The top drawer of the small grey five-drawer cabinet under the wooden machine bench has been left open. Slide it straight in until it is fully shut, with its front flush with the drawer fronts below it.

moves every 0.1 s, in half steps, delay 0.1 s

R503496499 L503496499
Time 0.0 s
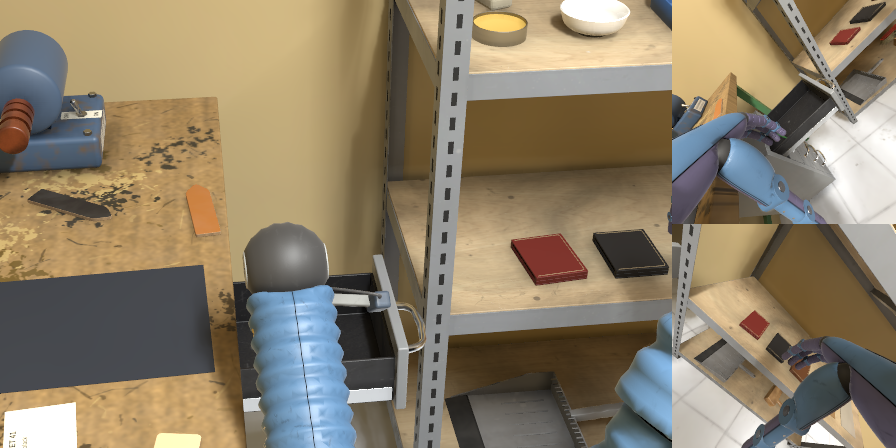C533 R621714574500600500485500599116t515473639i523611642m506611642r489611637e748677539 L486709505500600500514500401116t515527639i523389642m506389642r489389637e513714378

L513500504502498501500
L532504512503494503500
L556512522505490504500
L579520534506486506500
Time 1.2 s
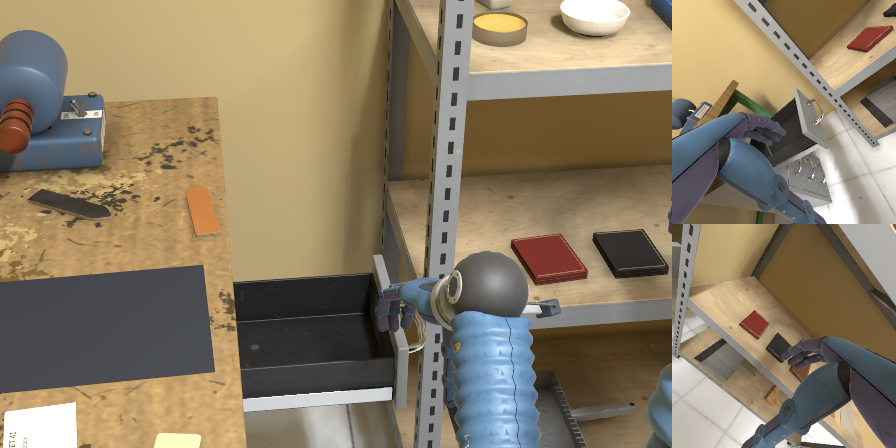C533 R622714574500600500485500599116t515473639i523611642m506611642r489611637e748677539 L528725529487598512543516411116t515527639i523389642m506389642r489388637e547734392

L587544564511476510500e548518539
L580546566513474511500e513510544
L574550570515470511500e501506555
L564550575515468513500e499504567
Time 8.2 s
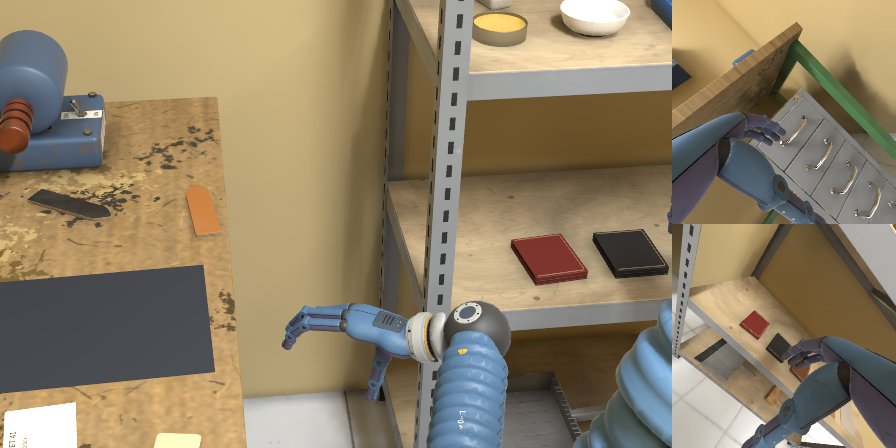C533 R621714574500600500485500599116t515473639i523611642m506611642r489611637e748677539 L496751555447583518578556472116t515527639i523389642m506389642r489388638e527729415

done
